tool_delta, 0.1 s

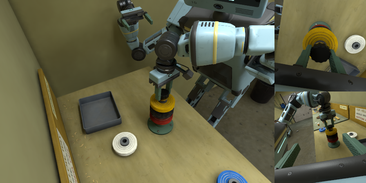R 2 348 853, 39 15 -91, -92 6 -39, 110. L 86 482 502, 0 100 0, -78 0 -62, 44. Camera 675, -2 68 73, 100 3 0

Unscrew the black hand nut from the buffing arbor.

R500500500 L499500499499500500512
